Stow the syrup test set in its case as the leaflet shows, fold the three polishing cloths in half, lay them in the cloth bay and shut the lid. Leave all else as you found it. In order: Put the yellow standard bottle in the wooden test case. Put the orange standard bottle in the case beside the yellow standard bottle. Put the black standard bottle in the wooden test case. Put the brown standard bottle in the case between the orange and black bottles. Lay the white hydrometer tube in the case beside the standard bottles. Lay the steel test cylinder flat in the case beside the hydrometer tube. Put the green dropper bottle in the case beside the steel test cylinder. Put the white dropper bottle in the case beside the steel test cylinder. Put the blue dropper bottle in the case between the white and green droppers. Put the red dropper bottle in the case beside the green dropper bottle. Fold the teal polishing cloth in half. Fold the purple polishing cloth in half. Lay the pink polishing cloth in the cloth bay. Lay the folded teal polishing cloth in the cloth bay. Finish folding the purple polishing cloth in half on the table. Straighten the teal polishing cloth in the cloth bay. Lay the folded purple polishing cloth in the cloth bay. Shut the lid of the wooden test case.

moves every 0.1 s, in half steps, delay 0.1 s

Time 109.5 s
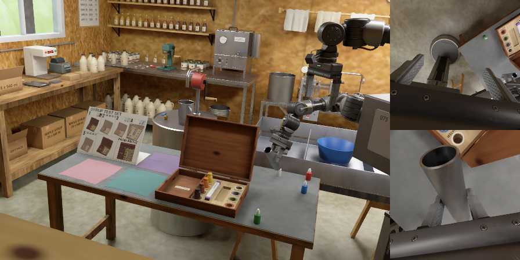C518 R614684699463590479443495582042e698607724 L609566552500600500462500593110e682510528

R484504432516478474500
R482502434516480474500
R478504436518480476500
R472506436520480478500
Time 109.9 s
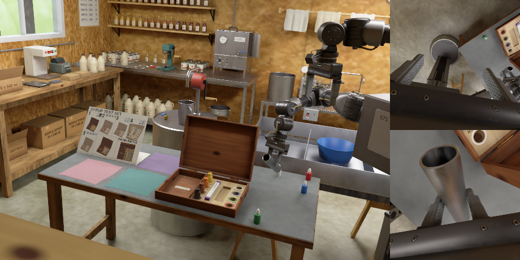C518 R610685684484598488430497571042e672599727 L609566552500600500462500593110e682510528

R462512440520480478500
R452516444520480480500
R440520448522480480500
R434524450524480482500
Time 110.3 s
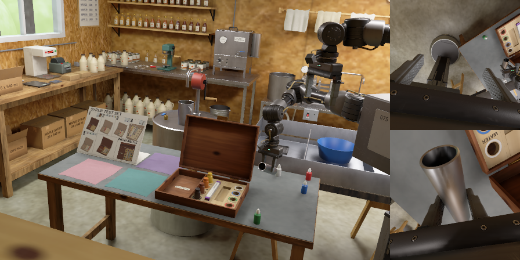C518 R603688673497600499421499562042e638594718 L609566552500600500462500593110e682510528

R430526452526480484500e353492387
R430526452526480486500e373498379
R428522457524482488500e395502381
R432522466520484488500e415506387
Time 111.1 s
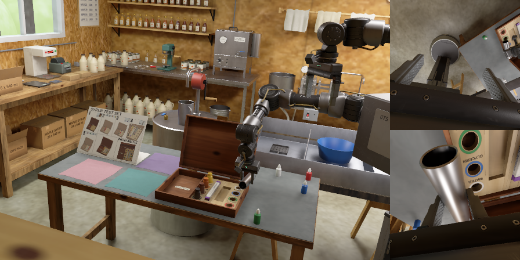C518 R575699659514594530409500541042e595595676 L609566552500600500462500593110e682509528

R446516506510494498500
R450516506508494498500
R458514506506494498500
R464510504506494498500
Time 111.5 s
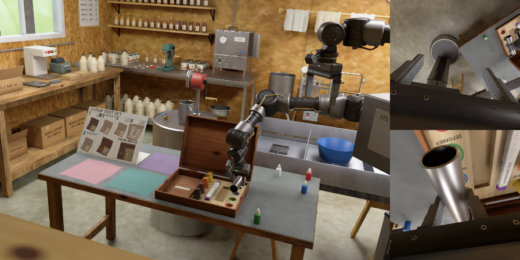C518 R565702660515592536407500537042e590599665 L609566552500600500462500593110e682509528

R476506504
R484504502504498500500
hold
hold
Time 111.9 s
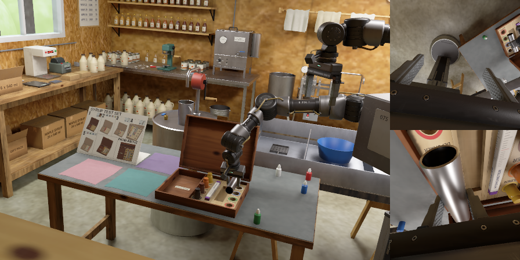C518 R560704660515591539406500535042e588601658 L609566552500600500462500593110e682509528

hold
hold
R496500500
R492504502
R484508506
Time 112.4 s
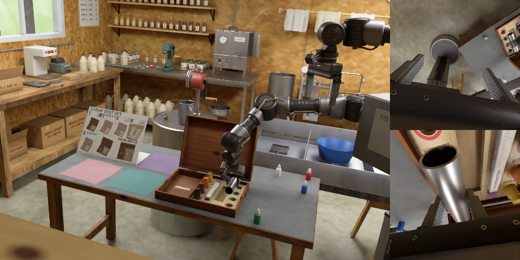C518 R559704661514591540406500535042e588602658 L609566552500600500462500593110e682509528

R478512508
R474516510
R472516510
R472516510
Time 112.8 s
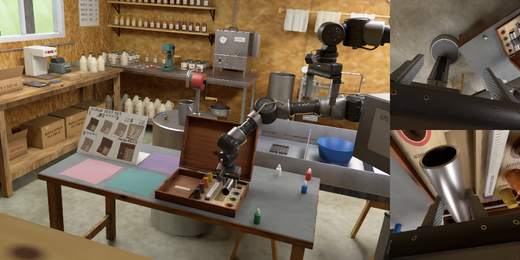C518 R555707662515591539406500535042e588605654 L609566552500600500462500593110e682509528

R472516508
R478516508
R484514506
R490512504
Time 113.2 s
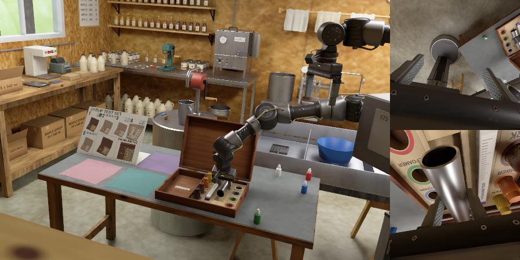C518 R550710664515591540406500535042e588610648 L609566552500600500462500593110e682509528

R496512500
R500512500
R502512500
R502512500
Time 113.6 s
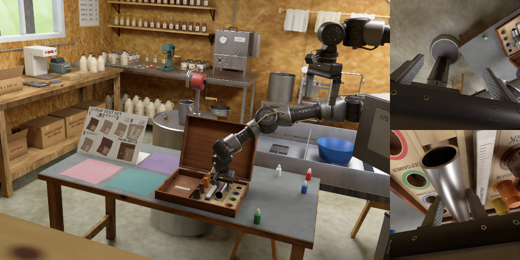C518 R549713664514591540406500535042e588614645 L609566552500600500462500593110e682509528

R500510498
R500508498
R500508500
R500510500
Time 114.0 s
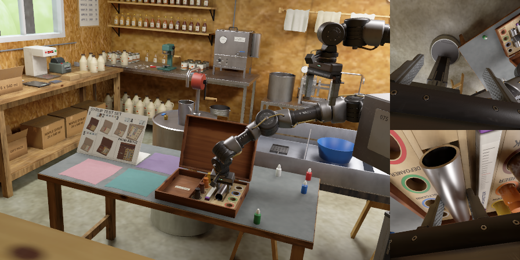C518 R549715664514591540406500535042e588616643 L609566552500600500462500593110e682509528

R500510500
hold
R500502500
hold
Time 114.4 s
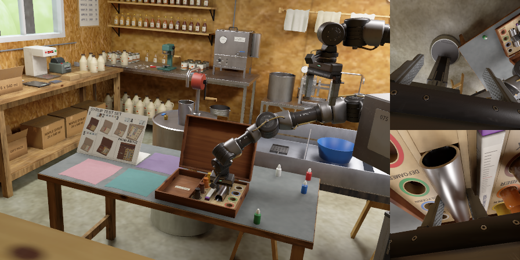C518 R549717664514591540406500535042e589618642 L609566552500600500462500593110e682509528

hold
hold
R502500500500500500510
R502500500500500500508
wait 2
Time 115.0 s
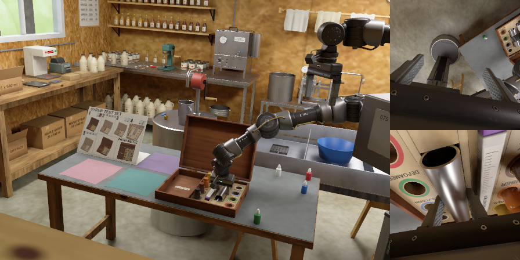C518 R549718664514591539406500535044e589619642 L609566552500600500462500593110e682509528

hold
hold
hold
hold
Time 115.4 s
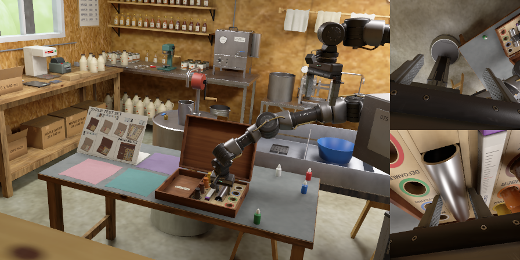C518 R549718664514591540406500535050e589619642 L609566552500600500462500593110e682509528

hold
hold
hold
hold
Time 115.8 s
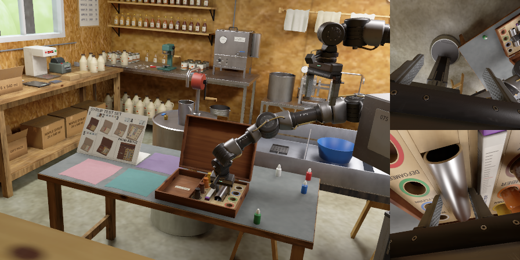C518 R549718664514591540406500535050e589619642 L609566552500600500462500593110e682509528

R500494498
R500488498
R500478496
R500470494e494480518
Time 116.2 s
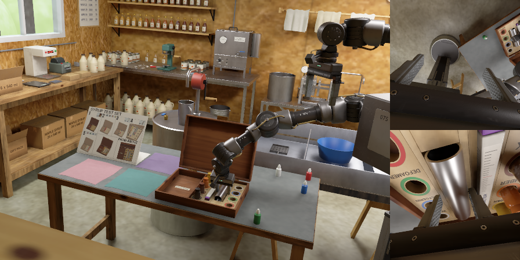C518 R549716664514591540406500535050e589618642 L609566552500600500462500593110e682509528

R500462490498502500500e494470524
R504458486496504500500
R510460480494506504500
R518466474490508506500
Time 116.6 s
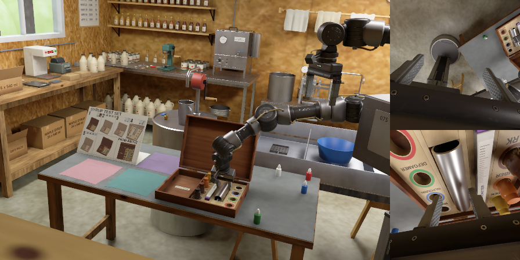C518 R549709662515591538407500536050e587611647 L609566552501600500462500593110e682510528

R528476470484512510500
R534484464478514512500
R538492460474516514500
R540494456472518516500
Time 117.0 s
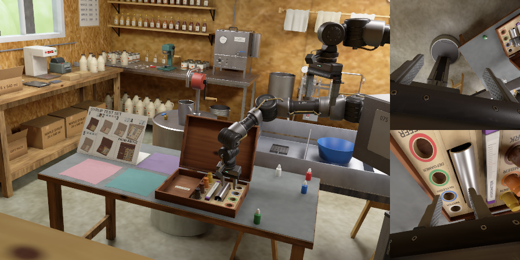C518 R555705655510596526410498543050e589603661 L609566552500600500462500593110e682510528

R540494454472520516500
R540494454472518516500
R540494454472518516500
R540494456472518516500
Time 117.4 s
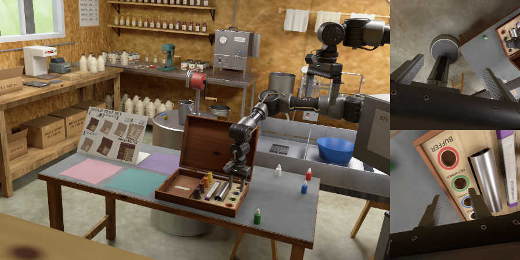C518 R563703646501600507416497555050e596601677 L609566552501600500462500593110e682510528

R538496452472520518500
R536496452474520518500
R534498448476520520500
R530498446478520520500
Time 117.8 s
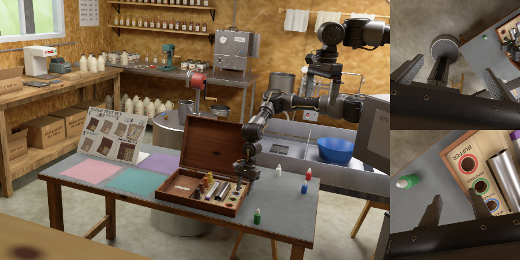C518 R570702637489599489425498566050e604602689 L609566552500600500462500593110e682510528

R530498442480520522500
R528498442480520522500
R528500442480520522500
R526500444480520522500
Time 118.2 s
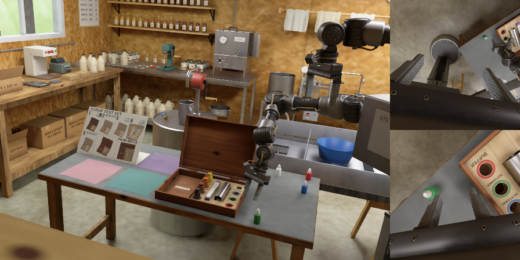C518 R576702626472594479435498576050e608606694 L609566552500600500462500593110e682510528

R524500444482520522500
R522504450484518520500e500530490
R520510458486514516500
R516516470488512512500
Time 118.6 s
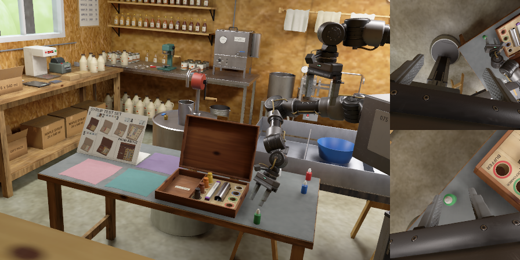C518 R581703615456586473446499584050e609612693 L609566552500600500462500593110e682510528

R510524482492508508500
R504530490
R502536496
R500538498500500502500
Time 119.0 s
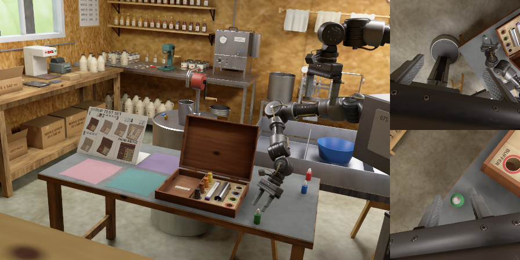C518 R582708612451582471450500587050e610618692 L609566552500600500462500593110e682510528

R500538500
R500536500
R502530500
R502526500
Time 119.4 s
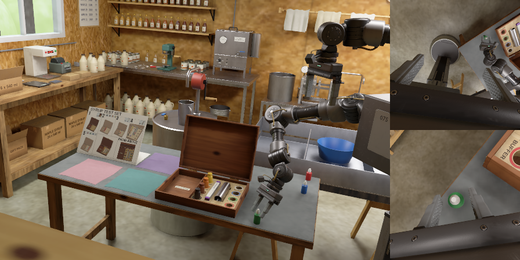C518 R583715612450582472450500587050e611623690 L609566552500600500462500593110e682510528

R500518500
R500512500
hold
hold
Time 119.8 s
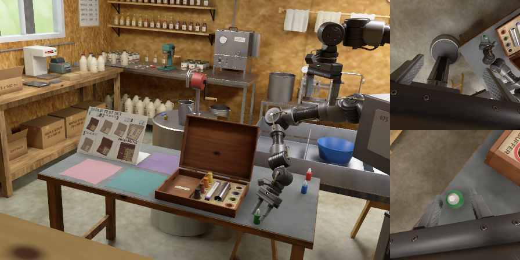C518 R583719612450582472450500587050e611625689 L609566552500600500462500593110e682510528

hold
R500498498500500500497
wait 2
R502500500
R502500500500500500497
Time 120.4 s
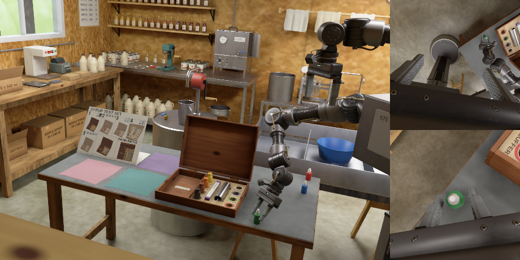C518 R583719612450582472450500587047e611625689 L609566552500600500462500593110e682510528

hold
R500500500500500500497
hold
R500500500500500500497
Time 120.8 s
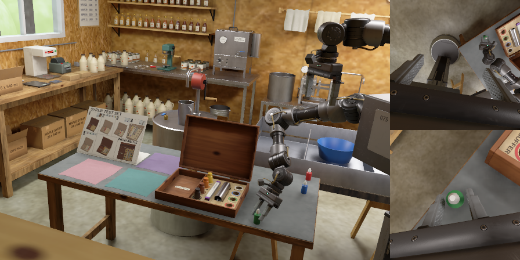C518 R583719612450582472450500587041e611626689 L609566552500600500462500593110e682510528

hold
R500500500500500500497
hold
R500500500500500500497
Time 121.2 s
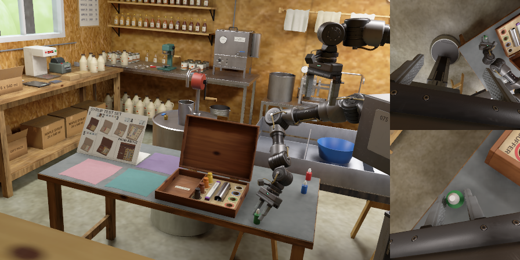C518 R583719612450582472450500587035e611626689 L609566552500600500462500593110e682510528

hold
R500498500500500500497
hold
R500498500500500500497
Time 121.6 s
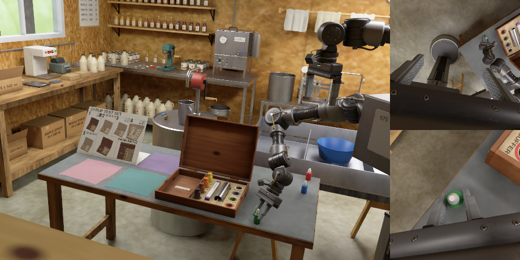C518 R583719612450582471450500587030e611625689 L609566552500600500462500593110e682510528

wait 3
R500496500
R500488500
R500478500
R500468500
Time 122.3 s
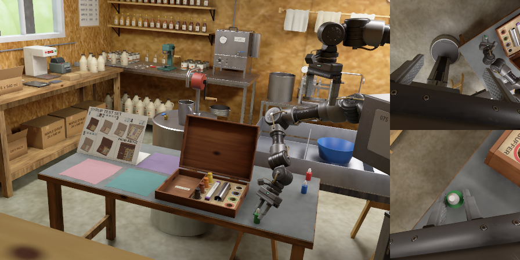C518 R583718612450582471450500587029e611625689 L609566552500600500462500593110e682510528

R500458502500502500500
R498452506500504500500
R492456518500510500500
R488466530500516500500e502470516
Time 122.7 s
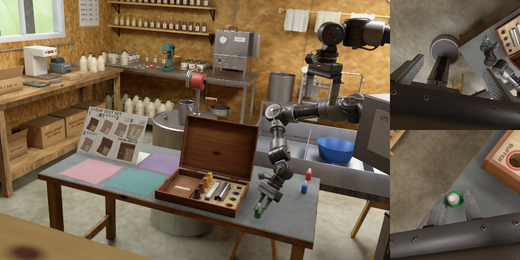C518 R582710613450582472451500587029e611621692 L609566552500600500462500593110e682510528

R482478544500524500500e504474516
R478484558500530500500e508478516
R476492566500534500500e510482518
R473494572500538500500
